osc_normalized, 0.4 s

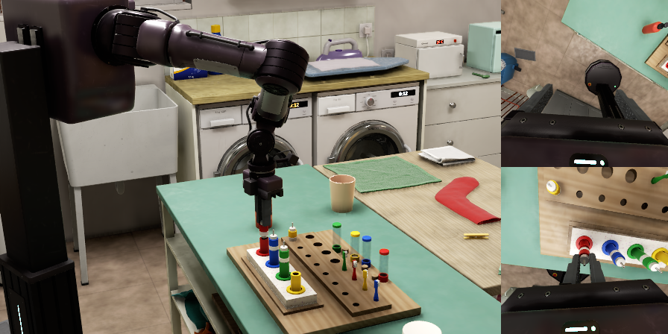R 367 -272 143, 0 0 -100, -19 -98 0, 15. L 369 300 534, 0 0 -100, 0 -100 0, 110. Base. Camera -718 -1385 809, 65 69 -32, 72 -69 -3

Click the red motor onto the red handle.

[-0.004, 0.000, -0.075, 0.000, 0.000, 0.000, 0.99, 0.000, 0.000, 0.000, 0.000, 0.000, 0.000, -1.00, 0.000, 0.000, 0.000]
